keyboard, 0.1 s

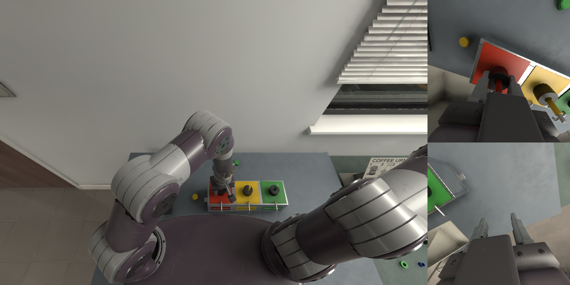R 437 750 165, 1 100 1, 96 0 -28, 52. L 33 811 304, -1 100 0, 98 1 21, 42. Base. Head 0 55. Camera 1734, 0 82 57, 100 0 0

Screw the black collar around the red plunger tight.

L> a1 w1 k1 e11 x4
